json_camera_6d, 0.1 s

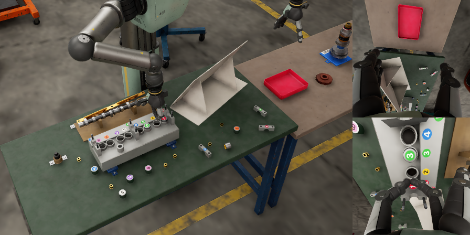R -88 -8 1825, 2 70 72, -49 -62 61, 0, tips 0 -11 144, 23 95 136, 0 5 146, -23 91 138. L 552 -417 1965, 1 70 71, 53 60 -60, 126, tips 0 76 145, 23 -74 147, 0 -74 147, -23 -74 147. Base. Camera 1438, 0 -70 -72
{"right": {"position": [-0.088, -0.008, 1.825], "rotation": [-0.869, 0.364, -0.335, -0.494, -0.618, 0.611], "gripper": 0.000, "thumb": [0.000, -0.011, 0.144], "index": [0.023, 0.095, 0.136], "middle": [0.000, 0.005, 0.146], "ring": [-0.023, 0.091, 0.138]}, "left": {"position": [0.552, -0.417, 1.965], "rotation": [0.849, -0.378, 0.369, 0.528, 0.601, -0.600], "gripper": 0.126, "thumb": [0.000, 0.076, 0.145], "index": [0.023, -0.074, 0.147], "middle": [0.000, -0.074, 0.147], "ring": [-0.023, -0.074, 0.147]}, "base": [0.000, 0.000, 0.000]}

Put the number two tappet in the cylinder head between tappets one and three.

{"right": {"position": [-0.063, -0.028, 1.796], "rotation": [-0.869, 0.362, -0.337, -0.494, -0.618, 0.611], "gripper": 0.040, "thumb": [0.000, -0.032, 0.145], "index": [0.023, 0.101, 0.131], "middle": [0.000, 0.030, 0.147], "ring": [-0.023, 0.102, 0.130]}, "left": {"position": [0.551, -0.417, 1.965], "rotation": [0.849, -0.379, 0.369, 0.528, 0.601, -0.600], "gripper": 0.126, "thumb": [0.000, 0.076, 0.145], "index": [0.023, -0.074, 0.147], "middle": [0.000, -0.074, 0.147], "ring": [-0.023, -0.074, 0.147]}, "base": [0.000, 0.000, 0.000]}
